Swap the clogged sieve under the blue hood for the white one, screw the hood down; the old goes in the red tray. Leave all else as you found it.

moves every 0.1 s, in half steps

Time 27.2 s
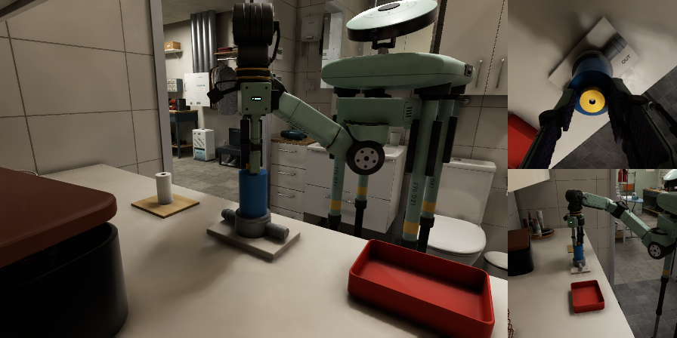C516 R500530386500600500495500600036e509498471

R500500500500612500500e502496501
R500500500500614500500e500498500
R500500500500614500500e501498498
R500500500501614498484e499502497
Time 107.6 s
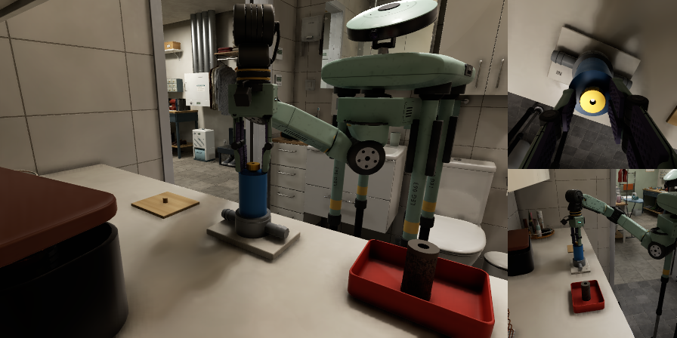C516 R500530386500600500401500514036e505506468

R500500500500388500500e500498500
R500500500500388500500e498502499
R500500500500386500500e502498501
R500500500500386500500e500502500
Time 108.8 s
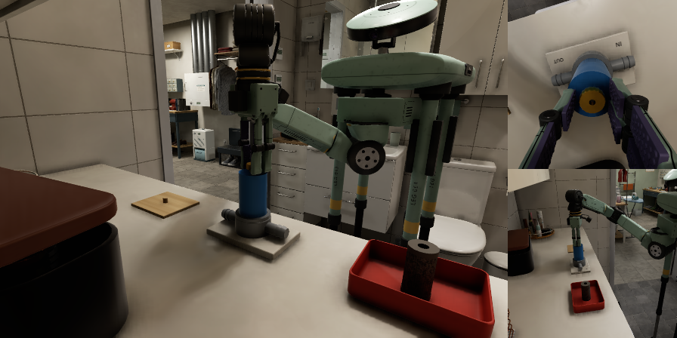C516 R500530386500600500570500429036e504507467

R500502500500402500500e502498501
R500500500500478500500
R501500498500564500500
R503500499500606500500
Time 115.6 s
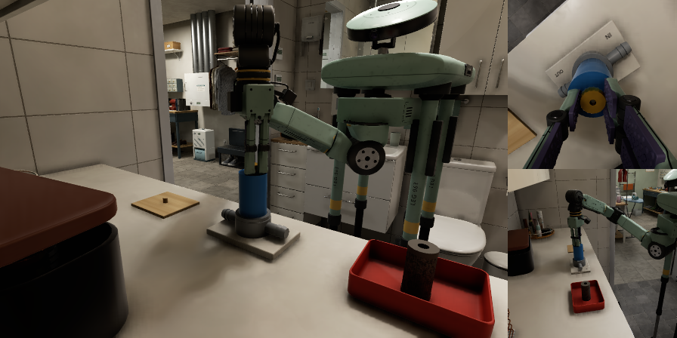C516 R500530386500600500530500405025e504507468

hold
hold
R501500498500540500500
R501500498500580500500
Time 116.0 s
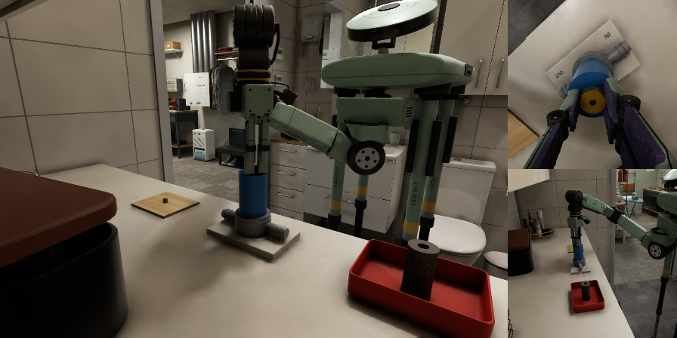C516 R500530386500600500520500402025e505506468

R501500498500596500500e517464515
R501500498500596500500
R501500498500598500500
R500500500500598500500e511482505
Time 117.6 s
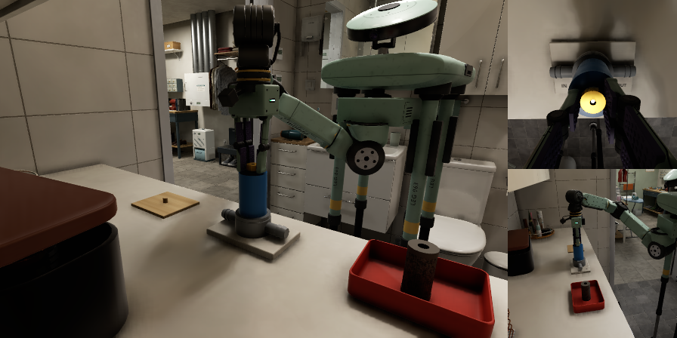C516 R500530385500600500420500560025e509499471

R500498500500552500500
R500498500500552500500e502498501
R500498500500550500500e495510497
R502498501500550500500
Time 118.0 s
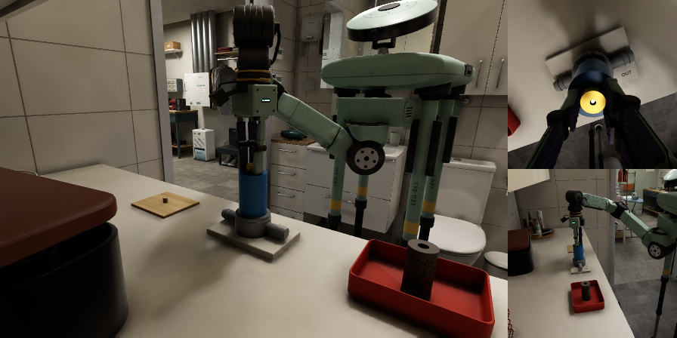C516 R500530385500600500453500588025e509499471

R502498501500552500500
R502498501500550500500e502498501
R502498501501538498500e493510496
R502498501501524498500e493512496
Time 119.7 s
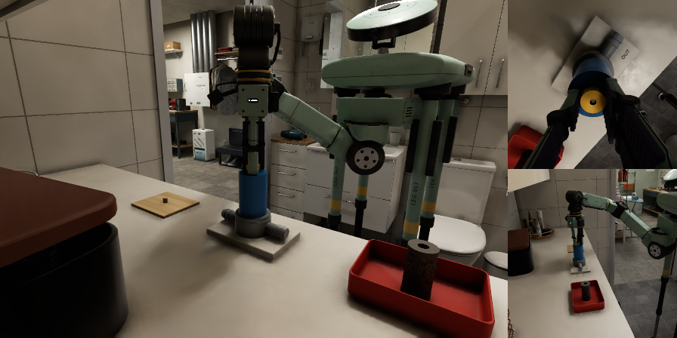C516 R500530385500600499502501600025e509498471

hold
R500500500500502500500
hold
hold
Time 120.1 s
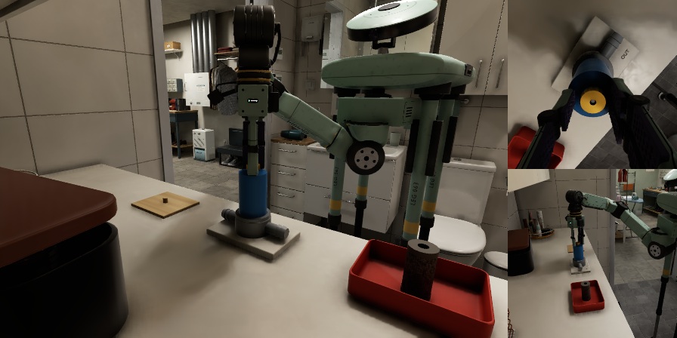C516 R500530385499600500503500600038e509497471

hold
R500494500500500500522
R501470503
R506448505499496502500
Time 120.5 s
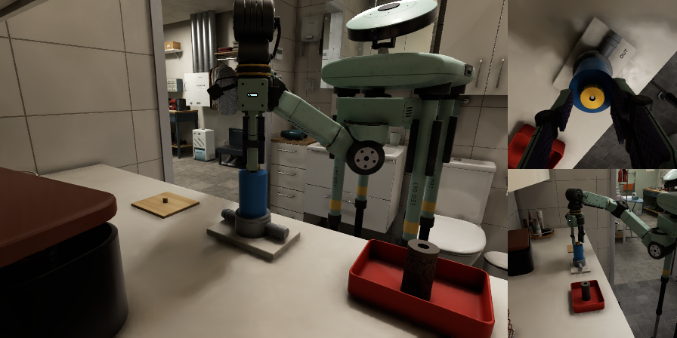C516 R500526386499600500503500600045e510496471

R522444520494484508500
R533454532488474514540
R538466541487470518540
R539474539487470518540e504508560
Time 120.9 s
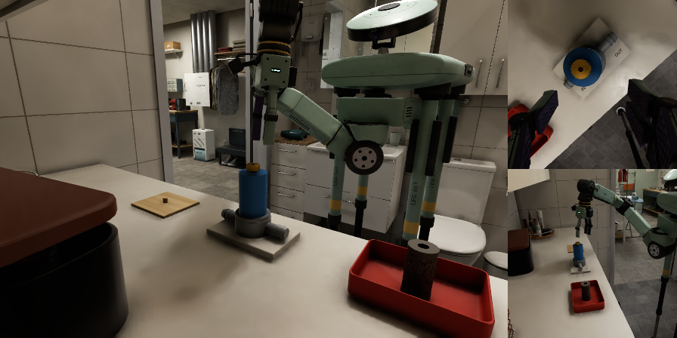C516 R507517392489599490484508598079e513493479

R541478540489468519540
R541478540490468520536
R539478539492470521500
R540478537492470521500
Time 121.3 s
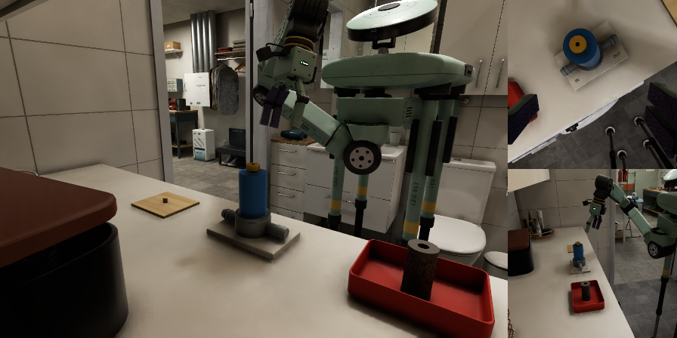C516 R516512401477595479461511591114e514495491

R538480536493472519500
R532482531496476518500
R523488525497482514500
R516492517498488508500
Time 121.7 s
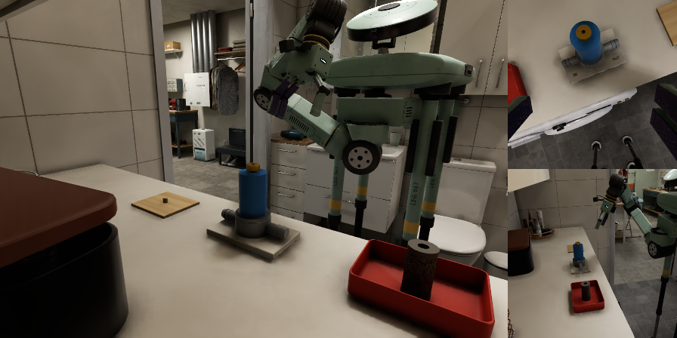C516 R522509406470591472446508584120e515498498

R507496508498494504500
R504498502
hold
hold
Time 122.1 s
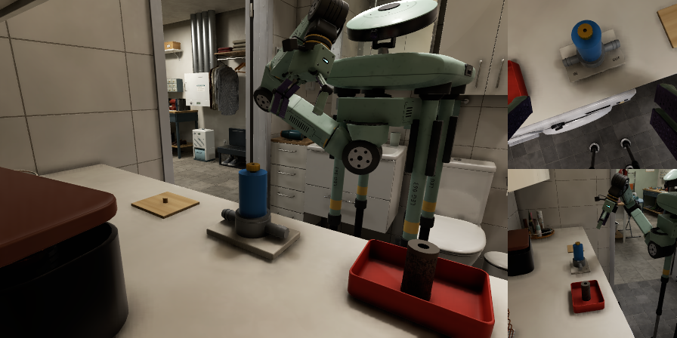C516 R523509408469590470444508582120e515498500

hold
hold
hold
hold
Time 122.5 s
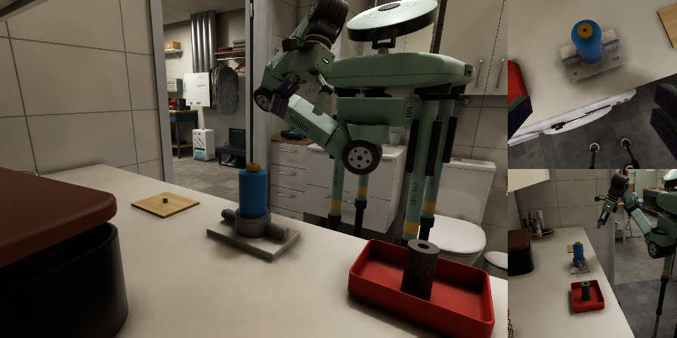C516 R523509408469590470444508582120e515498500

hold
hold
hold
hold
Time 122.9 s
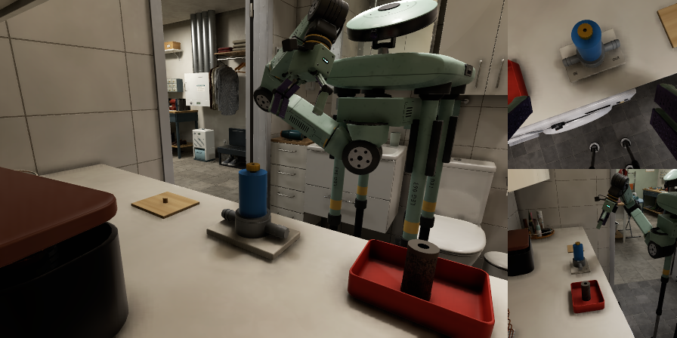C516 R523509408469590470444508582120e515498499

done
